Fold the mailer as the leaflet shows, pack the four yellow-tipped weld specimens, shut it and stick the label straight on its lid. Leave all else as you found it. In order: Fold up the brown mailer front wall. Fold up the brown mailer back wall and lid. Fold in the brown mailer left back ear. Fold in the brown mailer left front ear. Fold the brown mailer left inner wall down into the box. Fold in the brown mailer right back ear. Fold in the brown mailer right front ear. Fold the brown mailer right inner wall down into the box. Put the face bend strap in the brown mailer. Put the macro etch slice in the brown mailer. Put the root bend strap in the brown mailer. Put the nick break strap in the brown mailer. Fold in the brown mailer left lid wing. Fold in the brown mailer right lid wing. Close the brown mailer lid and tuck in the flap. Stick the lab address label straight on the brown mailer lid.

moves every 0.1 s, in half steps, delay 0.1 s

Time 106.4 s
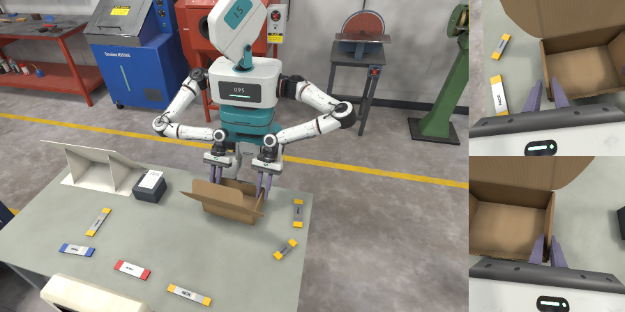C542 R451756476480586452408501539015e393699533 L506748456480586453408500539025e587660482

L424468502520504509496
L389492501529506514500
L379498503531506514500e421498470
R500502500500500500497 L380496506532506517497
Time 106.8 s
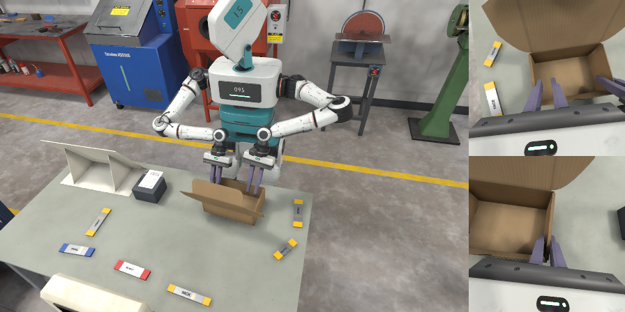C542 R451756477481586452408501539013e393699533 L492739456475590465409490540021e580655479

R500502500500500500496 L380496506532506517500
L381496504532506517497
L381494504532506517500
L392496505530506516497
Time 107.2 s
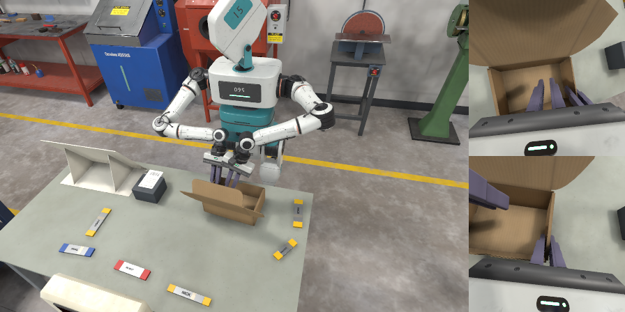C542 R451756477481586452408501539011e393699533 L466738458463592488413470540015e563658474

L409500506526504515500
L437510503519502511497
L464524501508502506500
L483528499501500503497
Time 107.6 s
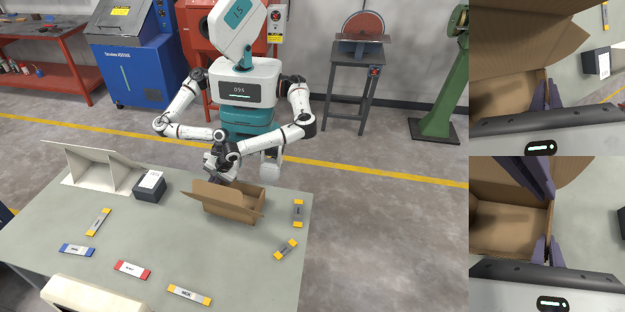C542 R451756477481586452408501539011e393699533 L446738459455589508418455535009e548667473

L492520498
L496510498500500500497
L498504499500500500500
L500500500
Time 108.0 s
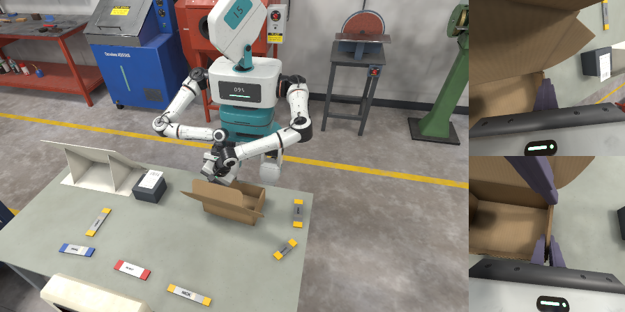C542 R451756477481586452408501539010e393699533 L443742459454588509418454535000e545670473

hold
hold
hold
R499504497 L501504498
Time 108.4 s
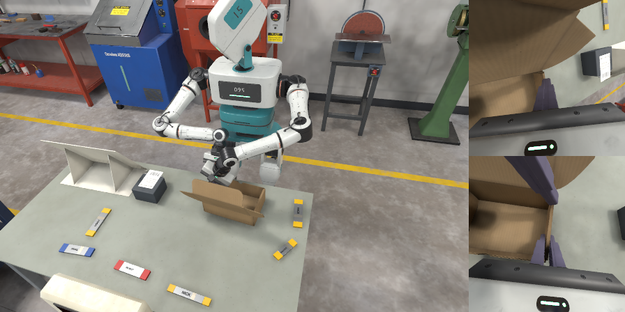C542 R451756477481586452408501539010e393699533 L443742459454588509418454535000e546670473

R499506497 L503508499
R499508497 L503516499
R498510499 L502524501
R499512497 L502530501
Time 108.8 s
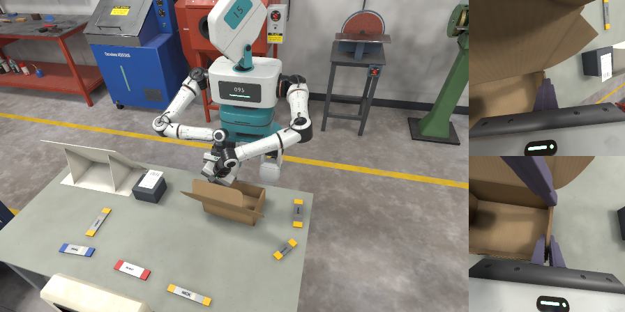C542 R451756476480586452408501539010e393699533 L443743459453588509419453535000e546671473

R499514497 L505538504
R499512497500500500497 L505544504
R499510497 L506546505
R500510496502502501509 L506550505
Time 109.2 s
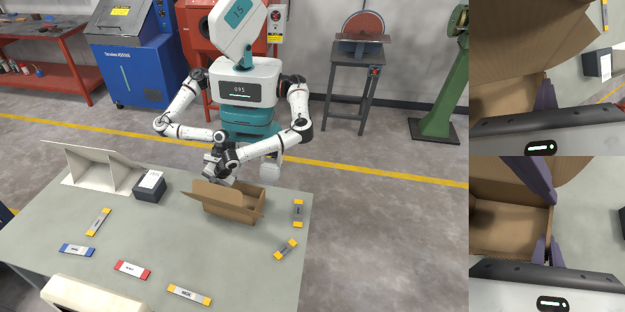C542 R450758476480585452408501539010e393700533 L443744459451587508419452535000e546672473

R500512496 L506552505
R500514496501500498509
R500514496
R499510497502502501500
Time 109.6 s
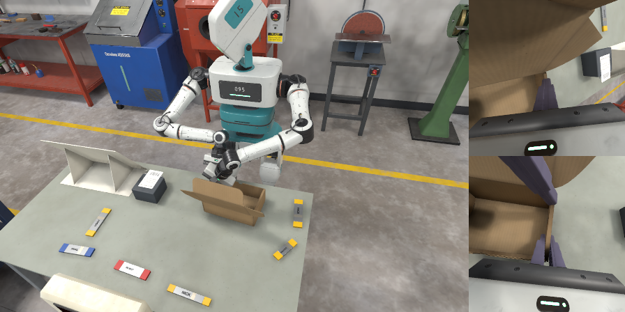C542 R450759476481586452408501539010e393700534 L443745459450586508420451534000e547673473

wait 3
L506552505
hold
hold
R499504497500500500490 L506524505
R499500497500500500516 L511498505
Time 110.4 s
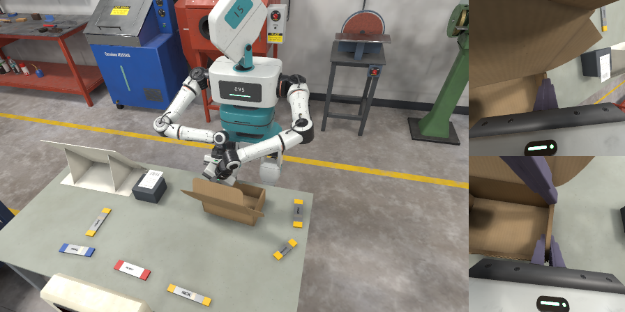C542 R450760476480586452408500539009e393700533 L443745459450586509420451534000e547673473

L533482500e525472498
R499492497 L555468491
R500462500 L568466483
R500428500 L572472483499500497540
